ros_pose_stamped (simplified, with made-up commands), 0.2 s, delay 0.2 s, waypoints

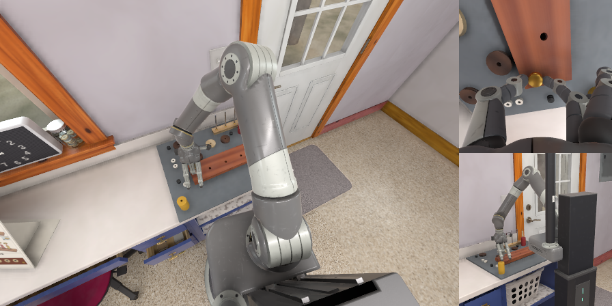R 518 196 849, 0 0 -100, -99 10 0, 27, tips 0 -26 176, 30 117 163, 0 24 177, -30 117 163. Base. Head -15 56. Camera 9 138 1661, 55 -14 -82, -25 -97 0
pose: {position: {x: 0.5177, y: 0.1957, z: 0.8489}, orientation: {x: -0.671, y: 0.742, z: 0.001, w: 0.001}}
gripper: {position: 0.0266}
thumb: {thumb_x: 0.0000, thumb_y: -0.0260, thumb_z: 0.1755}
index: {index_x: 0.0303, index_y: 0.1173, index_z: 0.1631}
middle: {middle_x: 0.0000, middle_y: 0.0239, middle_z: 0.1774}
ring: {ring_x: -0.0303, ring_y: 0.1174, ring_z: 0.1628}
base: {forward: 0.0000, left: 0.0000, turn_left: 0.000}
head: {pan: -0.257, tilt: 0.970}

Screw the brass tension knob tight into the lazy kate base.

pose: {position: {x: 0.5173, y: 0.1961, z: 0.8496}, orientation: {x: -0.348, y: 0.937, z: 0.000, w: 0.001}}
gripper: {position: 0.0124}
thumb: {thumb_x: 0.0000, thumb_y: -0.0193, thumb_z: 0.1735}
index: {index_x: 0.0303, index_y: 0.1046, index_z: 0.1717}
middle: {middle_x: 0.0000, middle_y: 0.0124, middle_z: 0.1747}
ring: {ring_x: -0.0303, ring_y: 0.1045, ring_z: 0.1713}
base: {forward: 0.0000, left: 0.0000, turn_left: 0.001}
head: {pan: -0.255, tilt: 0.970}
